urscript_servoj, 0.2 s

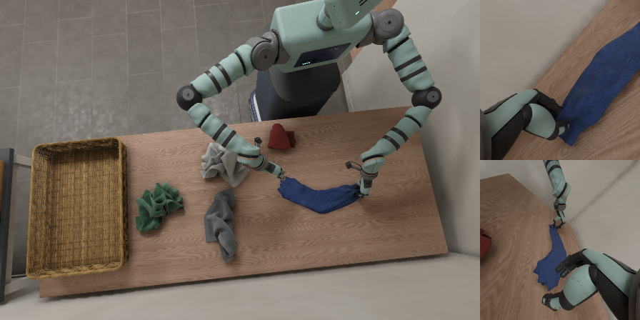R joints 53 86 -51 113 110 -44 -5, 487 -261 110, 6 8 -100, 63 77 10, 41, tips 13 13 105, 18 66 105, 4 67 105. L joints 82 40 -83 80 62 -64 89, 635 94 19, 3 0 -100, -100 7 -3, 2, tips 13 -35 103, 18 -49 105, 3 -49 104. Torso joints 212. Base. Camera 620 -420 1186, -19 3 -98, 22 98 -1
servoj([0.9211, 1.5058, -0.8956, 1.9804, 1.9188, -0.7727, -0.0884]) # right
rq_move(124) # right
set_thumb([0.013, 0.013, 0.105]) # right
set_index([0.018, 0.066, 0.105]) # right
set_middle([0.004, 0.067, 0.105]) # right
servoj([1.4342, 0.6901, -1.4527, 1.3944, 1.0892, -1.1220, 1.5606]) # left
rq_move(249) # left
set_thumb([0.013, -0.035, 0.103]) # left
set_index([0.018, -0.049, 0.105]) # left
set_middle([0.003, -0.049, 0.104]) # left
set_torso([0.212])
set_base([0.000, 0.000, 0.0000])

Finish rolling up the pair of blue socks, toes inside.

servoj([0.9693, 1.4171, -0.9294, 1.9311, 1.8368, -0.8037, -0.0078]) # right
rq_move(127) # right
set_thumb([0.013, 0.012, 0.105]) # right
set_middle([0.004, 0.066, 0.105]) # right
servoj([1.4343, 0.6891, -1.4526, 1.3934, 1.0888, -1.1220, 1.5606]) # left
rq_move(227) # left
set_thumb([0.012, -0.026, 0.105]) # left
set_index([0.018, -0.053, 0.106]) # left
set_middle([0.003, -0.053, 0.105]) # left
set_base([0.000, 0.000, 0.0001])
